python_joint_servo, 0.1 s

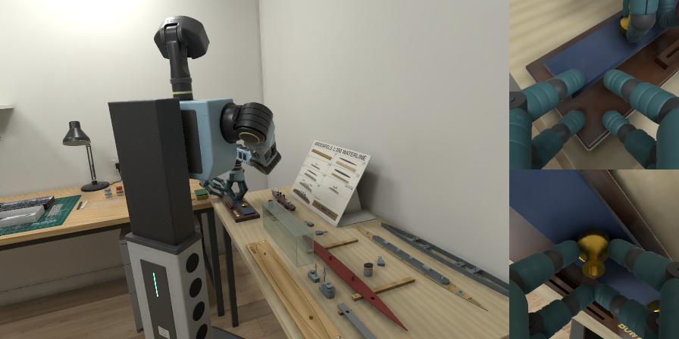R joints 50 -11 -66 56 46 -95 140, 428 90 41, -12 -2 -99, 15 -99 0, 18, tips 18 -17 131, 19 17 131, -19 6 127, -19 -5 127. L joints 15 42 -24 79 102 -69 2, 471 201 45, 12 -81 -57, -99 -15 0, 13, tips 19 15 131, 19 -15 131, -19 -15 131, -19 15 131. Torso joints 731. Base. Camera -670 -658 537, 83 48 -27, 49 -87 -6
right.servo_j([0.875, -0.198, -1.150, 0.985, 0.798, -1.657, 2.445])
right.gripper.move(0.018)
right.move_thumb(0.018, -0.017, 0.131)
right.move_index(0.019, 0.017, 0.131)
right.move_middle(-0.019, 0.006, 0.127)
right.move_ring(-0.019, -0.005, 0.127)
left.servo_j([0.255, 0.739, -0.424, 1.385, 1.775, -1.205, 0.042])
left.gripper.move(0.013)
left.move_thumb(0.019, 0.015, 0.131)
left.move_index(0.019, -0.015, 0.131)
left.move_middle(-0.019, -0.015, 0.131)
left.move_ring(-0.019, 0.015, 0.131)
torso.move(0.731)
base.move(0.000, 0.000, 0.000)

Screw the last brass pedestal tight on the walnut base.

right.servo_j([0.859, -0.202, -1.122, 0.985, 0.777, -1.655, 2.572])
right.gripper.move(0.003)
right.move_thumb(0.018, 0.001, 0.123)
right.move_index(0.017, -0.009, 0.118)
right.move_middle(-0.019, -0.007, 0.120)
right.move_ring(-0.019, 0.008, 0.120)
left.servo_j([0.256, 0.735, -0.427, 1.376, 1.770, -1.204, 0.038])
left.gripper.move(0.014)
left.move_thumb(0.019, 0.015, 0.132)
left.move_middle(-0.019, -0.015, 0.132)
left.move_ring(-0.019, 0.016, 0.132)
